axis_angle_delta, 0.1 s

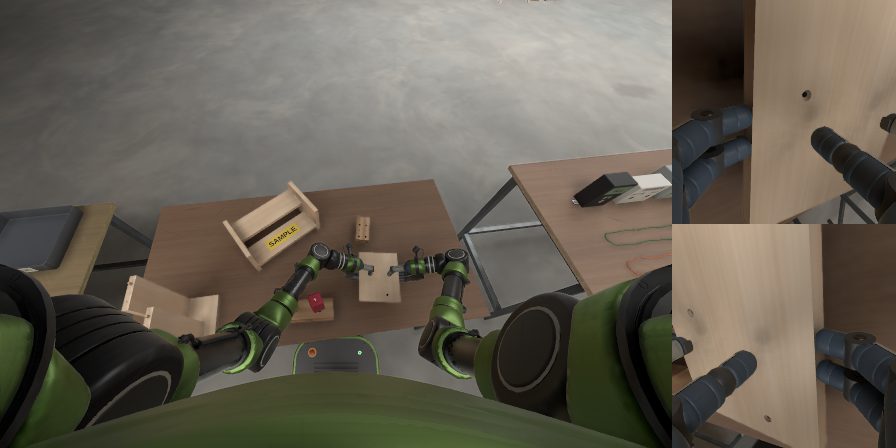R 403 -238 72, 3 49 -87, -4 -87 -49, 38, tips 0 -27 145, 12 28 147, -12 28 147. L 409 -109 70, -2 -49 -87, -4 -87 49, 38, tips 0 27 145, 12 -28 147, -12 -28 147. Base. Head 0 60. Camera 100 -1 1013, 50 0 -87, 0 -100 0

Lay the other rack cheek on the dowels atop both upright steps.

right position: -0.1 0.4 -0.1; rotation: 0.98 0.12 0.14 0.7; gripper: 2.3; thumb: 0.0 0.0 0.0; index: 0.0 -1.2 -0.2; middle: 0.0 -1.4 -0.3
left position: 0.1 -0.4 0.2; rotation: -0.94 -0.17 -0.30 0.6; gripper: 2.3; thumb: 0.0 0.0 0.0; index: 0.0 1.3 -0.3; middle: 0.0 1.2 -0.3
base: 0.0 0.0 0.0
head: -0.2 0.0
